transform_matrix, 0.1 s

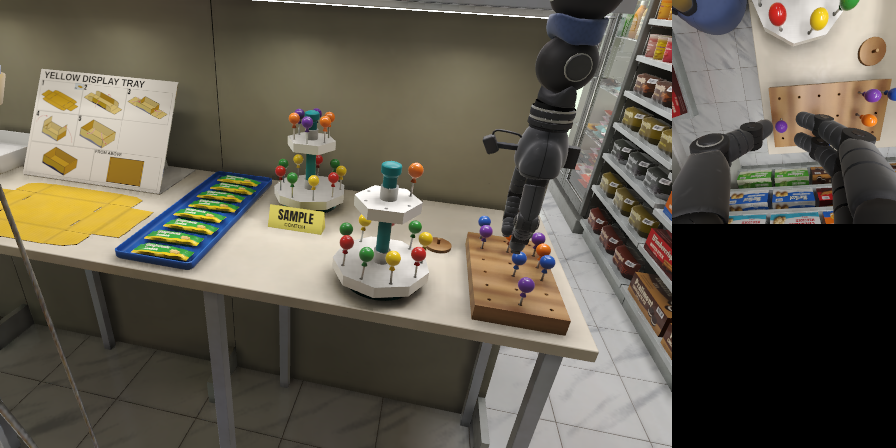R 177 -862 132, 0 0 -100, 86 -52 0, 28, tips 0 -26 177, 15 25 178, -15 25 178. Base. Camera -384 -432 464, 87 -19 -46, -19 -98 5
matrix: 0.517 0.856 0.002 0.177 0.856 -0.517 0.003 -0.862 0.004 0.000 -1.000 0.132; gripper: 0.028; thumb: 0.000 -0.026 0.177; index: 0.015 0.025 0.178; middle: -0.015 0.025 0.178
base: 0.000 0.000 0.000

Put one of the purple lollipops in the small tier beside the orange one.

matrix: 0.557 0.831 0.010 0.158 0.831 -0.557 -0.003 -0.881 0.003 0.010 -1.000 0.101
